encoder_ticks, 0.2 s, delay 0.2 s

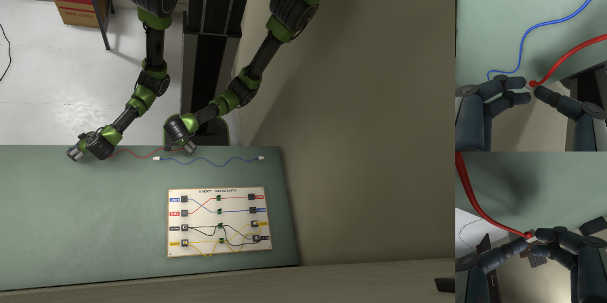R joints 33 0 92 -45 -106 -3, 339 -579 50, 2 -76 -65, 93 -22 28, 6, tips 0 -13 130, 12 14 131, -12 6 129. L joints -54 13 85 21 -111 105, 325 -91 50, 10 46 -88, -74 -56 -37, 6, tips 0 12 130, 12 -15 131, -12 -7 130. Torso joints 680. Base. Camera 844 -161 1162, -40 20 -89, 8 98 18
2419,2044,3090,1532,844,2018,6,0,-13,130,12,14,131,-12,6,129,1438,2192,3019,2283,788,3245,6,0,12,130,12,-15,131,-12,-7,130,680,0,0,2048

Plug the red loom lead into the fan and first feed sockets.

2385,2010,3183,1595,818,2042,0,0,3,118,12,-3,121,-12,-4,123,1489,2092,3193,2251,800,3191,0,0,5,125,12,-7,127,-12,-2,127,680,0,0,2048
